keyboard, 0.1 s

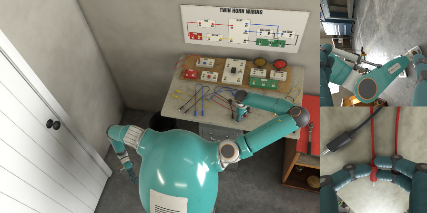R 235 1479 908, 11 98 14, 56 -18 81, 4, tips 0 -12 128, 12 9 130, -12 10 130. L -478 1885 702, 40 38 -83, -21 93 32, 126, tips 0 75 145, 12 -74 147, -12 -74 147. Base. Camera 2340, -13 82 56, 99 16 0

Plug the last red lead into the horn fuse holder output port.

R> a2 s3 k2 j1 x4
